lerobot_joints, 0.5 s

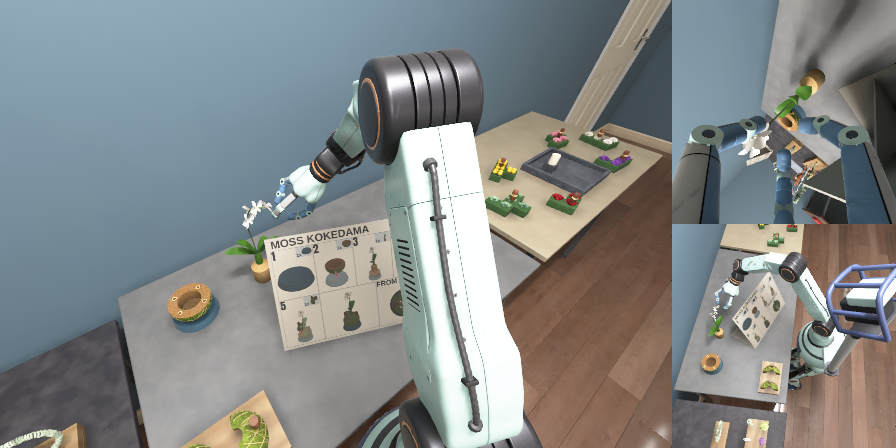R joints 30 29 96 56 55 125, 561 -136 264, 44 49 -75, -90 27 -35, 42, tips 0 -32 146, 24 14 145, -24 14 145. Torso joints 307. Base. Camera 31 154 765, 54 -49 -68, -67 -74 0
{"j1.pos": 29.8, "j2.pos": 29.4, "j3.pos": 95.5, "j4.pos": 55.7, "j5.pos": 55.4, "j6.pos": 125.4, "grip.pos": 30, "thumb_x.pos": 0.0, "thumb_y.pos": -31.8, "thumb_z.pos": 145.8, "index_x.pos": 24.1, "index_y.pos": 13.7, "index_z.pos": 145.4, "middle_x.pos": -23.9, "middle_y.pos": 13.7, "middle_z.pos": 145.3, "t1.pos": 307.2, "forward.pos": 0.0, "left.pos": 0.0, "turn_left.pos": 0.0}

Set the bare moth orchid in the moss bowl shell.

{"j1.pos": 33.1, "j2.pos": 45.2, "j3.pos": 89.4, "j4.pos": 55.1, "j5.pos": 56.8, "j6.pos": 115.2, "grip.pos": 33, "thumb_x.pos": 0.0, "thumb_y.pos": -31.5, "thumb_z.pos": 145.9, "index_x.pos": 27.2, "index_y.pos": 15.5, "index_z.pos": 146.6, "middle_x.pos": -27.0, "middle_y.pos": 15.7, "middle_z.pos": 146.6, "t1.pos": 307.2, "forward.pos": 0.0, "left.pos": 0.0, "turn_left.pos": 0.0}
